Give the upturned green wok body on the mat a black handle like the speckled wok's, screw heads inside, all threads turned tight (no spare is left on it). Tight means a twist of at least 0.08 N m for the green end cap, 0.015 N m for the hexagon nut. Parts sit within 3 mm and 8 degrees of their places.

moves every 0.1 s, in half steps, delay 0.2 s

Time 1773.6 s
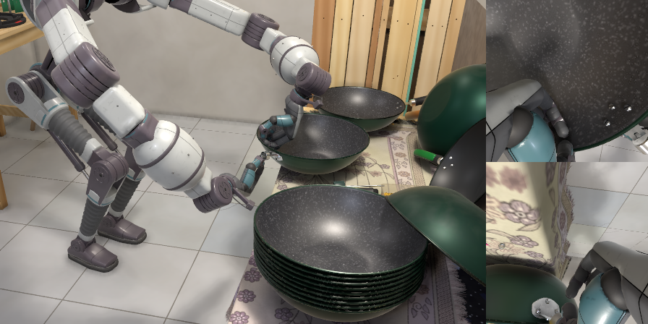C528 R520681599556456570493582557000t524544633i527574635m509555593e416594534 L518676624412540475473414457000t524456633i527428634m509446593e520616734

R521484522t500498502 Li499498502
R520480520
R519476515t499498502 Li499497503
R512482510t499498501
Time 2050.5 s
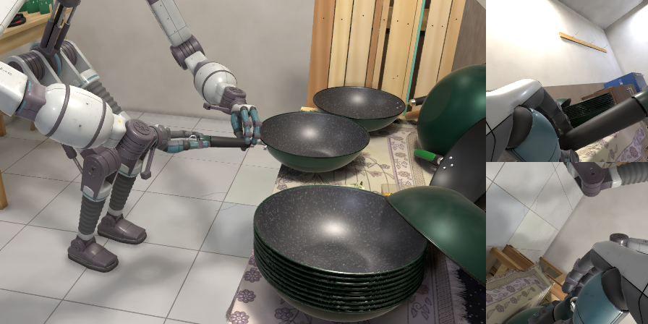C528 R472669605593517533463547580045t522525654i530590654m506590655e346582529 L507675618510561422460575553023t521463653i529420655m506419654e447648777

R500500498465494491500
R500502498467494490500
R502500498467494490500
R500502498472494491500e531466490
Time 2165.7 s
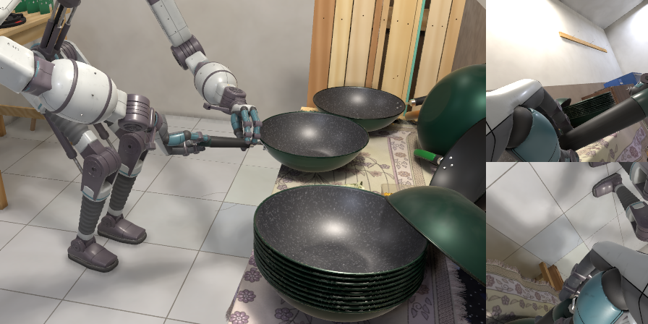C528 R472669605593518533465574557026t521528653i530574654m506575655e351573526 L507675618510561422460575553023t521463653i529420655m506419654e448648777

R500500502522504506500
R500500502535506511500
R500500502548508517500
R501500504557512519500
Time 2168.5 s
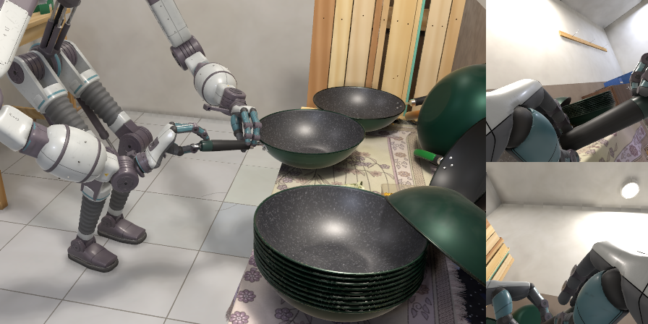C528 R472667605592518533527406477012t522537652i530567653m507573654e336618551 L507676617510562422460574554023t522463653i529420654m506420654e447649777

R498504500564514524500
R498502502558512523500
R498504502533506514500
R498504502 Lt502477493i499511496m500501500
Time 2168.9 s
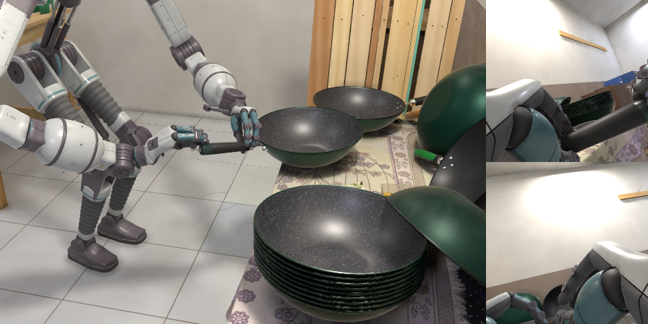C528 R473667605593518533537437431009t523540651i530567653m506573654e331620555 L507677618510562422460574554023t521466654i530423654m507422653e447649777

hold
R500500500500500500500 L500500500500500500500
Lt503476493m500503499
Rt500502500i500497500m500494499 Lt503475493
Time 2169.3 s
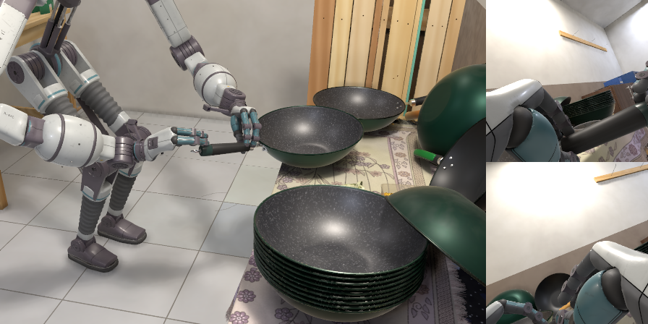C528 R473666605593517533537441428010t523540651i530567653m506574655e331621555 L507677617510562422460574554024t521467654i529423654m507422654e447649776

hold
Rt500502500
Rt499503500i500498500m500494498
R497506507505500503500i500498500 Lt504477493
R498510509512500508500t500503500m500494498
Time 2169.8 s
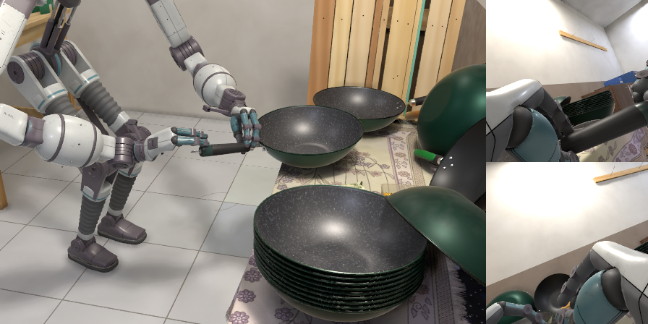C528 R473666604593517533536441428005t523542651i530564653m506571655e331621555 L507677617510562422460574554023t521466654i529423654m506422654e447649776

R497508507516502509500t500502500i500498500
R499506504518502509500
R499504504518502507500
R497504505516502507500 Li500509497
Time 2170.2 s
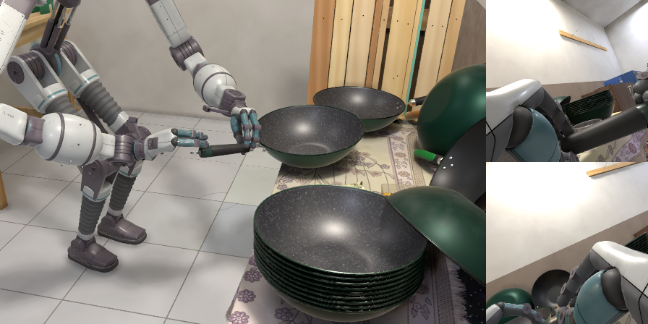C528 R473667605593518533537450422001t522545651i530562653m506570655e329621556 L507678618510562422460574554023t520467654i529423654m506423654e446649776

R497504505509500506500 Lt505475493
hold
Lt506475493
hold
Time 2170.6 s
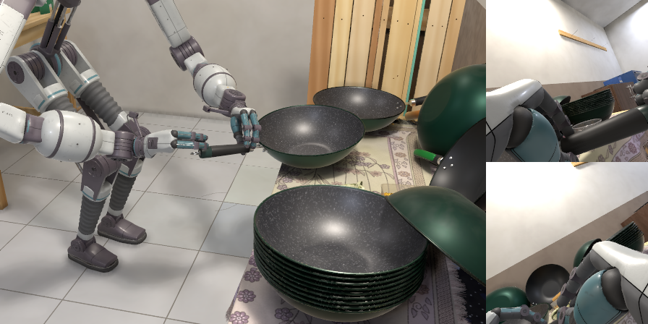C528 R473667605593518533538459417001t522545651i530562653m506570655e329621556 L507678618510562422460574554024t520467654i529424653m506423653e447649776

R500500500500500500500 Li500508498
hold
R498502502 Lt506475493
hold
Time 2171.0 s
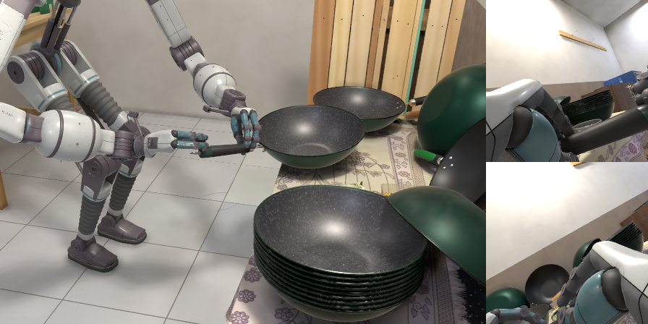C528 R473667604593517533537459417000t522545651i530562653m506570655e329621556 L507677617510562422460574554024t520467654i529424654m506423653e447649776

Li500508497
Rt500498500i500503500m500499499
Rt500490501i500515502m500509500 Lt506475493
Rt499483502i500520501m500514500
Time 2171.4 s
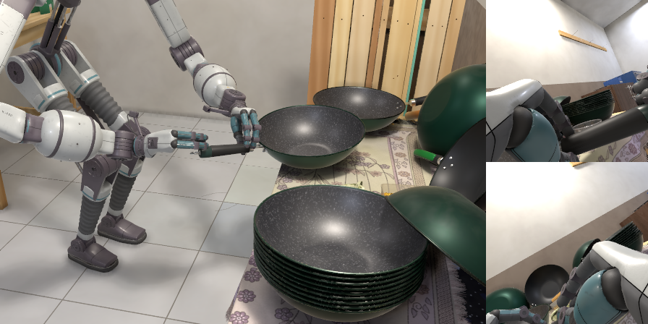C528 R473667604593517533537459417002t522544652i530563653m506570655e329621556 L507677617510562422460574554024t520467654i529424654m506423653e446649776

Rt499483501i500524501m500519500 Lt507473492
Rm500514499 Lt506474492
Rt500495500m500511498 Li500510497m499503498
Rm500506499
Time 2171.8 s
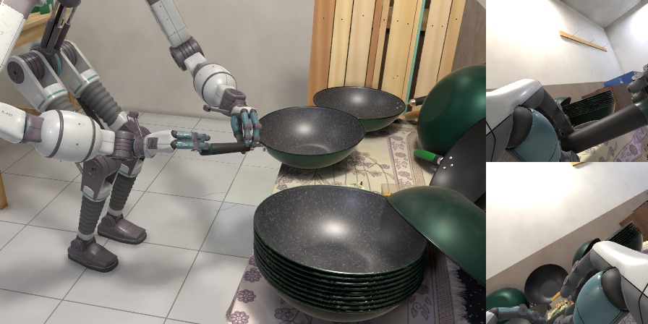C528 R473667604593518533537459417041t521527653i530587654m506590655e328621556 L507676618510562422460574553023t522465653i529421654m506422654e447649776

Rm500503499 Lt505478493i500513496
Rm500497501
Rm500496501
Rm500496501
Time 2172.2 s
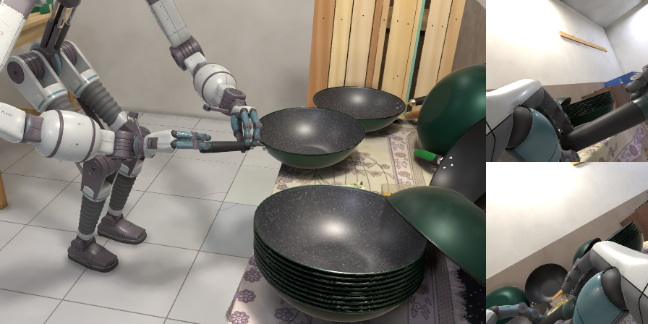C528 R473667605593518533538459417046t521526653i530590654m506595654e328621556 L507676618510562422460574554023t522464653i530421654m505421653e447649777

hold
hold
R502506498502496500500t500497500i500503500m500502500
R503512495502492498500
R504512491502492498500m500502500
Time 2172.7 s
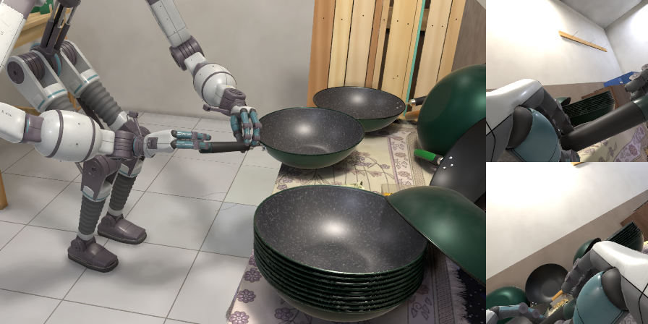C528 R473667605592518534538459417044t521526653i530590654m506591655e329621556 L507677618510562422460574554023t522464653i530421654m505421653e447649777

R504510491504492497500
R502510491504492497500
R502510489504492497500
R504508489503492495500 Lt503478493m501505498
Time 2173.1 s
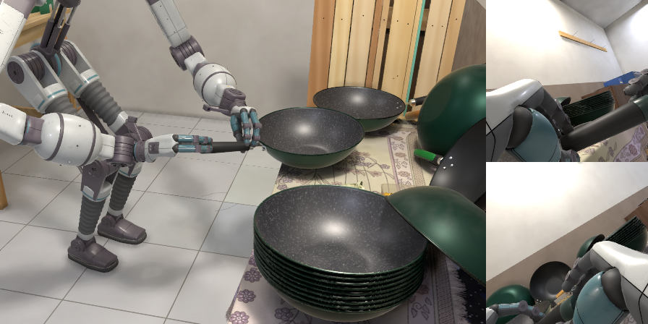C528 R473670603591515540542460419049t521523653i530593654m506593655e330620555 L507677618510562422460574554023t522464653i530421654m505421653e447649777

R506510489501492496500
hold
hold
hold
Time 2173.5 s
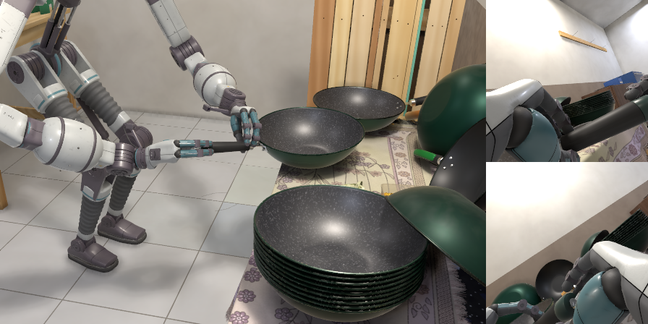C528 R474672601589512545546460421050t521523653i530593654m506593655e332619554 L507677618510562422460574554023t522464653i530421654m506421653e447649777

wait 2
Rt500504500i500497500m500496500
Rt500505500i500496500m500495500
Rt500505500i500496500m500495500
Rt500504500i500496500m500495500
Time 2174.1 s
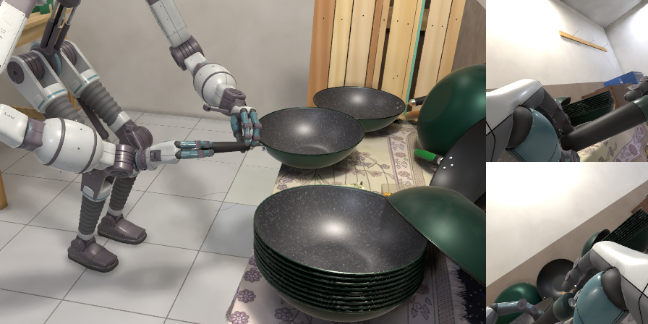C528 R474672601589512545546460421044t521526653i530590654m506590655e332619554 L507677618510562422460574554023t522464653i530421654m506421653e447649777

Rt500504500i500496500m500495500
Ri500496500m500495500
Rt500504500i500496500m500495500
Rt500504500i500496500m500495500
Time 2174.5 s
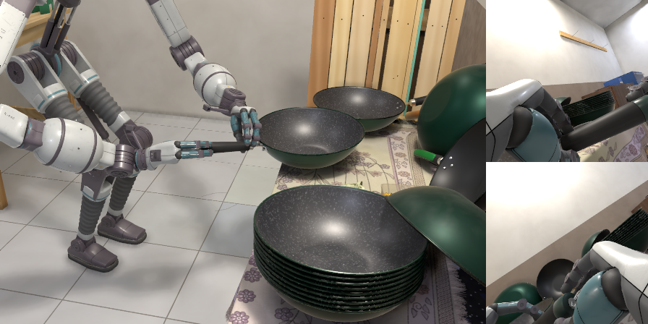C528 R474672601589512545546460421033t521531653i530585654m506583655e332619554 L507677618510562422460574554023t522464653i530421654m506421653e447649777

Rt500504500i500496500m500495500
Rt500499500i500499500m500495500
Rt500503499i500498499m500499499
Rt501511497i500494498m500498498
Rt502518496i499491498m500496498
Rt501516496
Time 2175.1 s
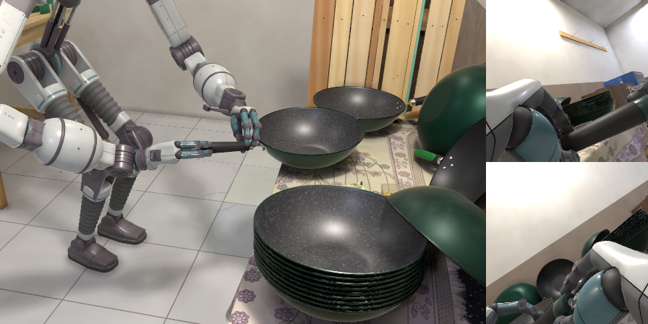C528 R474672601589512545546460421027t521534653i530582654m506580654e332619554 L507677618510562422460574554023t522464653i530421654m506421653e447649777

hold
Ri500490498m500494498
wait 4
R500500500507500503500
R500500500511500506500
R500500500514502507500
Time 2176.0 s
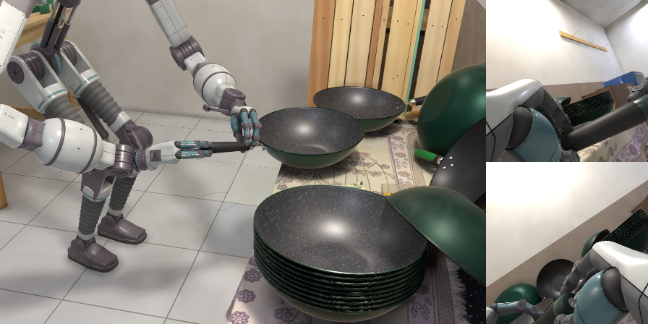C528 R474672601589512545546463419026t521534653i530581655m505579654e332619554 L507677618510562422460574554023t522464653i530420654m506421653e447649777

R500500500514502507500
R500500500514502507500t504517496i499490497
R500500500514500507500t505518496
R500500500509500506500
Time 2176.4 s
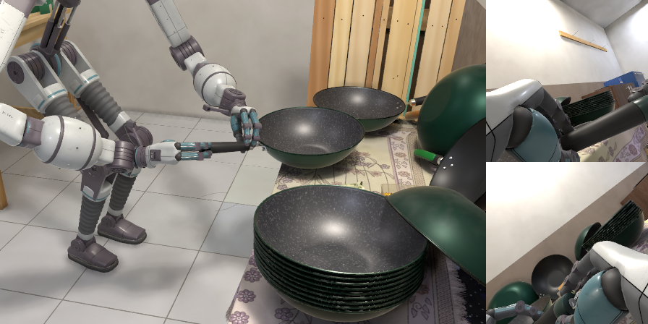C528 R474672601589511545546474415026t518534653i530580654m505580654e331619554 L507677618510562422460574554023t522464653i530421654m506421653e447649777

R500500500507500505500
R500500500500500498500
Rt508518495
hold
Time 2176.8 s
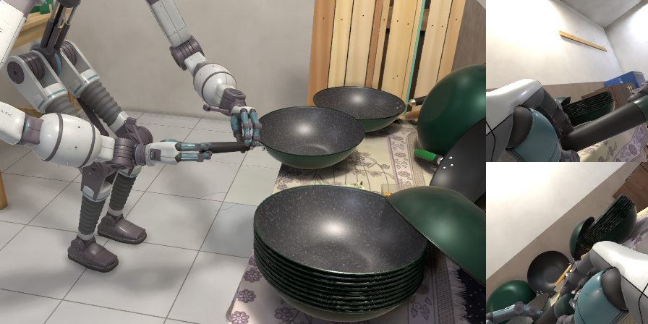C528 R474671601589511545546476415026t518534653i530580654m505580654e330619553 L507677618510562422460574554023t522464653i530420654m506421653e447649777

R500500500500500502500
hold
Rt505512497i500494498m500496498
Rt501503500i500499500m500499500
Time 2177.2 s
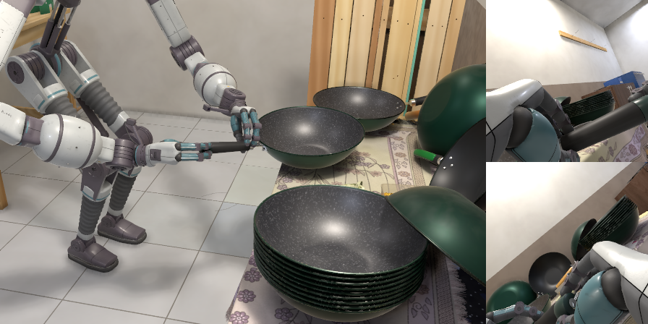C528 R474671601589512545547475415026t518534653i530580654m505580654e330619554 L507677618510562422460574554023t522464653i530420654m506421653e447649777

Rt500499500i500501500m500501500
hold
Rt501499500i500501500m500501500
Ri500501500m500501500
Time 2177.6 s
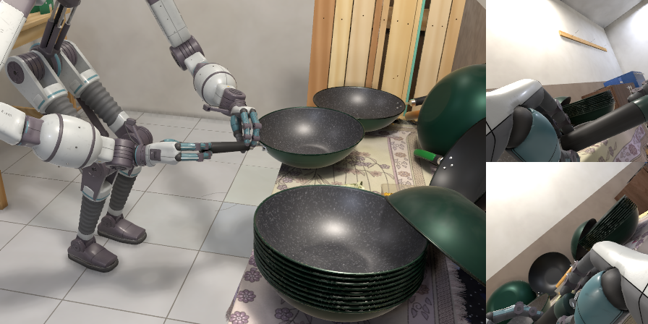C528 R474671601588512545547476415029t518532653i530582654m505581655e330619553 L507677618510562422460574554023t522464653i530421654m506421653e447649777

Rt500496500i500504500m500504500
Rt501493500i499508500m500509500
Rt502492500i499510500m500509500
Rt503495500i500506500
Ri500502500
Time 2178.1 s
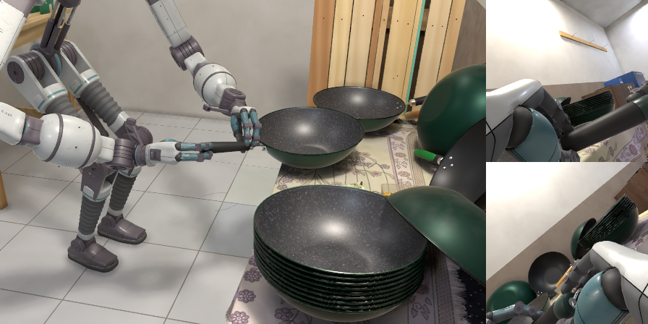C528 R474672601588512545547476415043t519526653i530590655m505589655e330619553 L507677618510562422460574554023t522464653i530420654m506421653e447649777

Rm501501500 Lt502478494i499512497m500506498
hold
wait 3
R488498492t500498500i500503500m500503499
R473498485t500494500i500506500m500506499
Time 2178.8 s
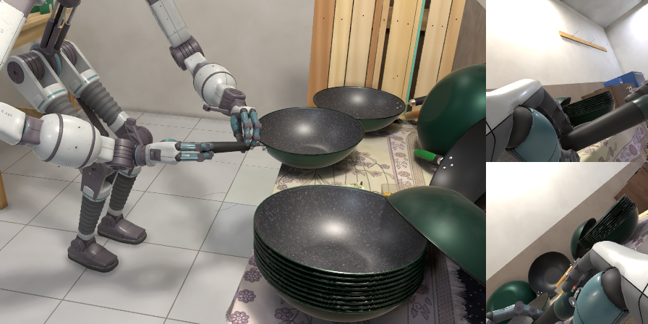C528 R474671601588512545547476415048t521524653i530592655m506592655e330619553 L507677618510562422460574554023t522463653i529420655m506420653e447649777

R455496476t500491500i500509500m500509500
R444494473t501490500i500509500m500509500
R432492465
R425490460
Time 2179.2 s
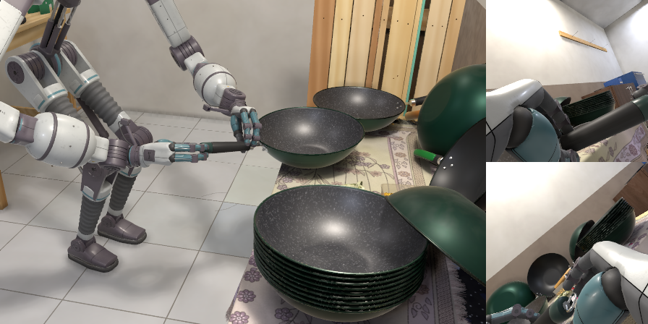C528 R467671598588512545547476415061t521518653i530599655m506599654e325612550 L507677618510562422460574554023t522463653i529420655m506420653e447649777

R432486454e473434469
R445482452
R461472449 L502498500498500502500
R475464446 L504494501499500504500
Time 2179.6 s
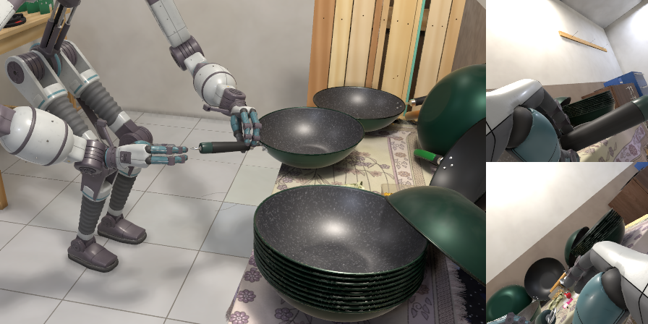C528 R451667587588512545547476415070t522512653i530603655m506603654e318598544 L507676618510562422460574554023t522463653i529420655m506420653e447649777

R487456445 L505492503499500504500
R496456450 L505494503497500505500
R502462461 L502494502497500505500
R505472473 L504494501499500504500
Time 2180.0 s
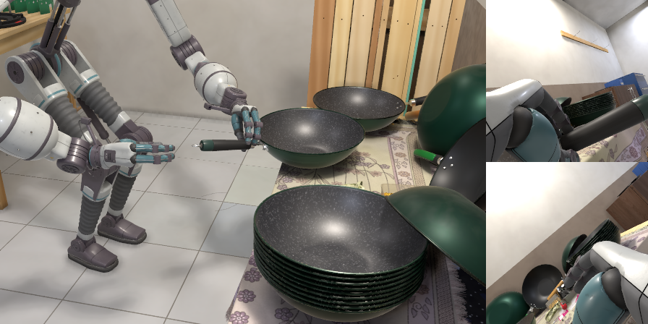C528 R447660577588512545547476415070t522512653i530603655m506603654e316585539 L508675618508561421458574553023t522463653i529420655m506420653e447648777

R503486485
L502498500500500502500
L500498500
hold
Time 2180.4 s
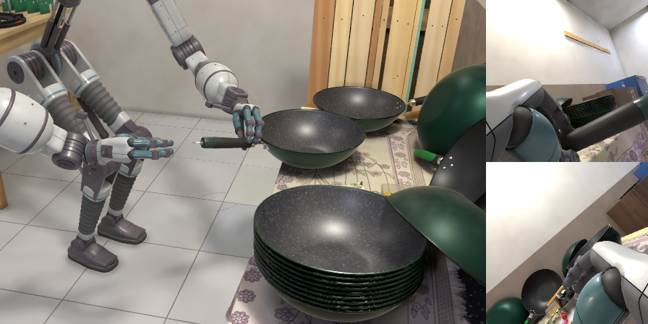C528 R448655572588512545547476415070t522512653i530603655m506603654e316581537 L508674618507560420456573552023t522464653i529420655m506421653e448648777

hold
Lt501489497i500506498m500503499
Lt500499500i500501500m500501500
Lt500501500i500499500m500499500
hold
Lt500500499i500499500m500498500
Li500499500
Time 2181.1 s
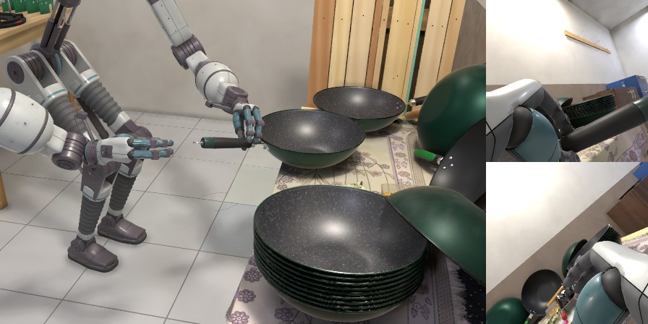C528 R448655572588512545547476415070t522512653i530603655m506603654e316581537 L508674618507560420456573552028t521466653i529418655m506419654e448648777

Lt500504500i500495500m500495500
Lt500506500
Lt500505500
Lt500502500i501499500m500499501
Lt500499500m500499501
hold
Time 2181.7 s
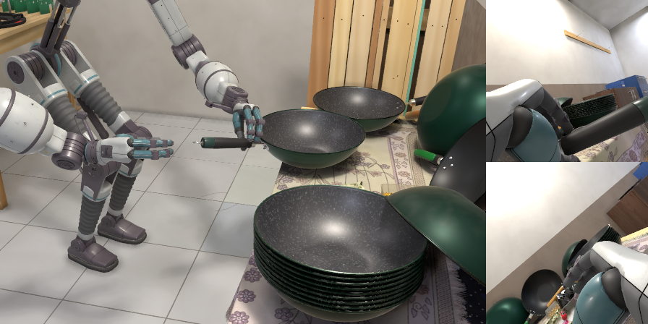C528 R448655572588512545547476415070t522512653i530603655m506603654e316581537 L508674618507560420456573552037t521471653i530414655m506414654e449648777

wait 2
Lt500503500i500497500m500497500
Lt500507500i500493500m500493500
Lt500510500i500490500m500490500
Lt500511500i500489500m500489500
Lt500511500i500489500m500489500
hold
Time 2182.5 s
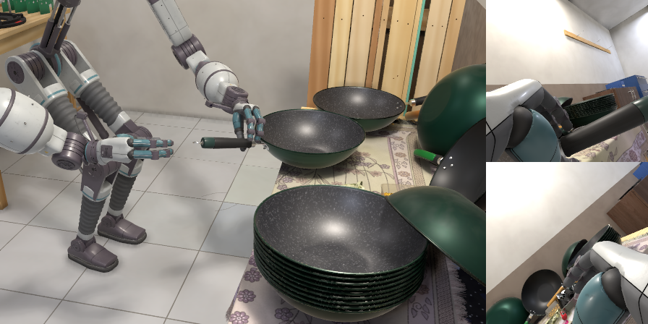C528 R448655572588512545547476415070t522512653i530603655m506603654e316581537 L508674618507560420456573552052t521478653i530406655m506406655e449648777

hold
hold
hold
hold
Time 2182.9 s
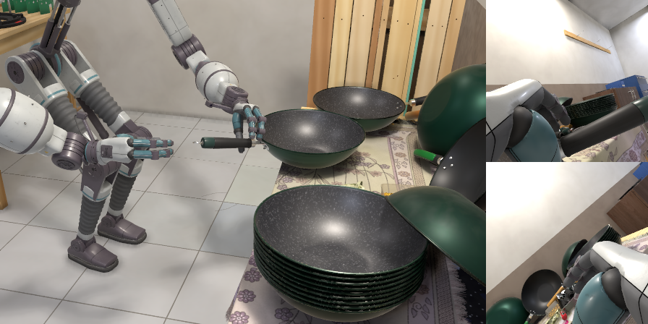C528 R448655572588512545547476415070t522512653i530603655m506603654e316581537 L508674618507560420456573552070t521487653i530397655m506397655e449648777

L501498504
L500494510
L498486519
L493478528
L489470537
L489462547
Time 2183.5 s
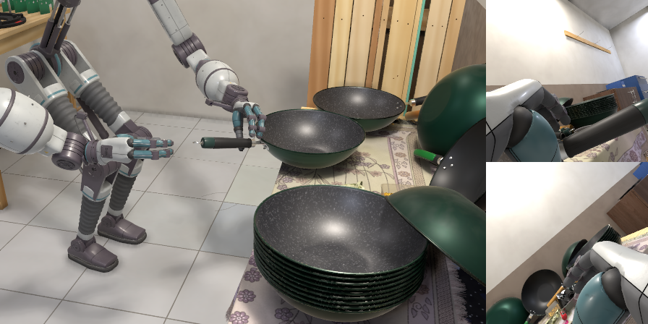C528 R448655572588512545547476415070t522512653i530603655m506603654e316581537 L508671622507560420456573552070t521487653i530397655m506397655e449645782

L482452553
L471444557
L456442556
L441442551
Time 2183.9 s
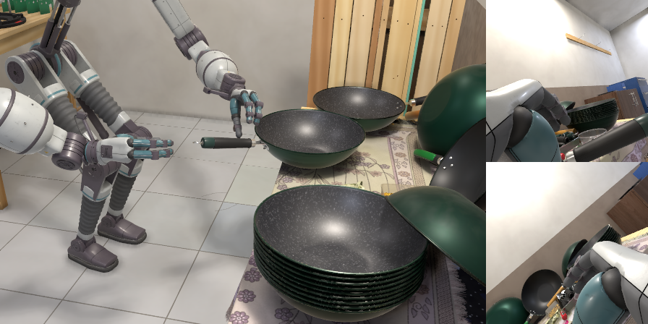C528 R448655572588512545547476415070t522512653i530603655m506603654e316581537 L504661633507560421456573552070t521487653i530397655m506397655e451638796

L439444541
L447452531
L465468519
L485486507
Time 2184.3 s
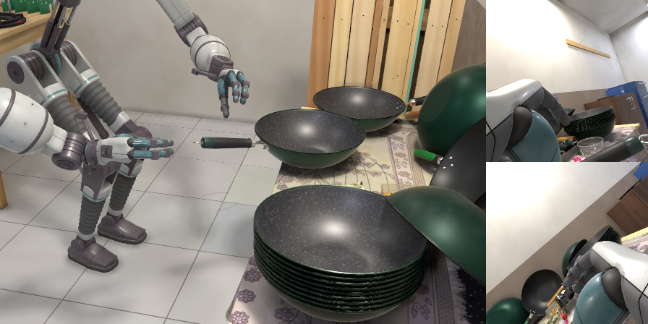C528 R447655572588512545547476415070t522512653i530603655m506603654e316581537 L491649643507560421456573552070t521487653i530397655m506397655e448629809

hold
hold
hold
hold
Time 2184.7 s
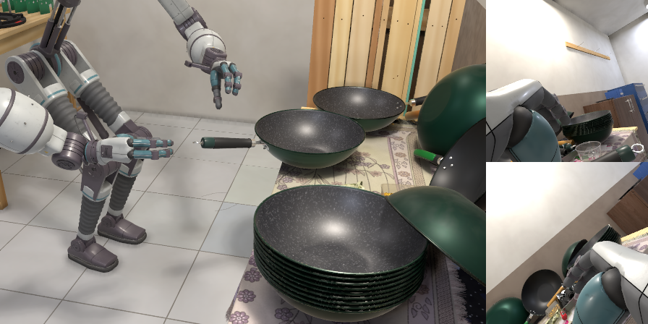C528 R448655572588512545547476415070t522512653i530603655m506603654e316581537 L490647644507560420456573552070t521487653i530397655m506397655e448628811

hold
hold
hold
hold
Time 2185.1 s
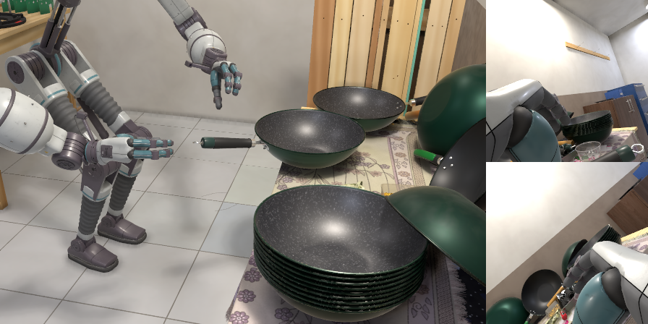C528 R448655572588512545547476415070t522512653i530603655m506603654e316581537 L490647644507560420456573552070t521487653i530397655m506397655e448628811

hold
hold
hold
hold
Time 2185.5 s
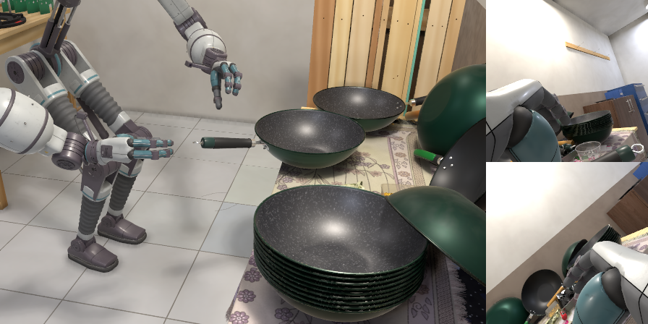C528 R448655572588512545547476415070t522512653i530603655m506603654e316581537 L490647644507560420456573552070t521487653i530397655m506397655e448628811

done
